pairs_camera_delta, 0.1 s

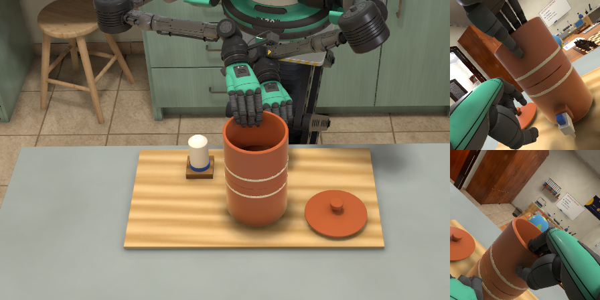R 68 -70 1771, 12 94 33, 19 30 -93, 2, tips 17 37 124, 21 56 125, 4 53 125, -12 56 121, -26 68 109. L 118 -36 1884, 11 98 16, -12 -15 98, 28, tips 15 -17 124, 15 -76 125, 7 -44 74, -10 -40 66, -22 -39 59. Base. Camera 1398, -4 -73 -68

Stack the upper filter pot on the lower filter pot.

R: position x=+0 y=+1 z=+1 rotation rx=-0.5 ry=+0.0 rz=+0.1 grip=-1 thumb thumb_x=+0 thumb_y=-1 thumb_z=+0 index index_x=+0 index_y=+1 index_z=+0 middle middle_x=+0 middle_y=+1 middle_z=+0 ring ring_x=+0 ring_y=+1 ring_z=+0 little little_x=+0 little_y=+1 little_z=+0 | L: grip=+20 thumb thumb_x=+0 thumb_y=+16 thumb_z=+0 index index_x=+0 index_y=-16 index_z=+0 middle middle_x=+0 middle_y=+0 middle_z=+0 ring ring_x=+0 ring_y=-1 ring_z=-1 little little_x=+0 little_y=+0 little_z=+0 | base forward=+0 left=+0 turn_left=+0.0
